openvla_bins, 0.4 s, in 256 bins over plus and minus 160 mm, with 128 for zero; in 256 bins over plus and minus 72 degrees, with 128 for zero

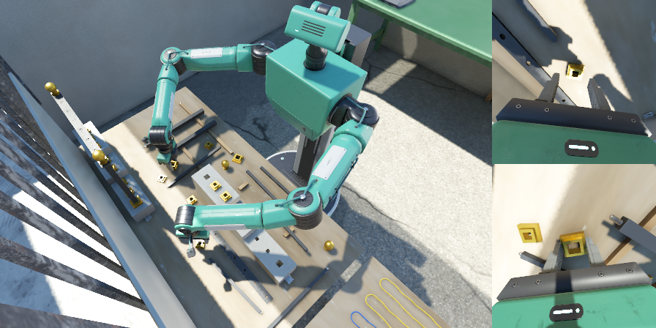R -338 1 1323, 3 55 84, 18 -83 54, 41. L -180 289 1092, 4 55 84, -100 -4 7, 52. Base. Camera 1121, -3 -55 -84

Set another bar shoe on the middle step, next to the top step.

153 118 75 129 139 145 72 128 128 128 128 128 128 120 128 128 128
